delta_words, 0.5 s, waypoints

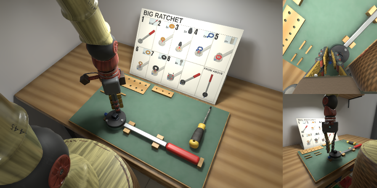R -126 589 456, 0 100 -1, 20 -1 -98, 14. Camera 654, -4 75 66, 100 6 0

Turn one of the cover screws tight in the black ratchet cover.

R left 3 down 2 away 4 ccw 39 open 1
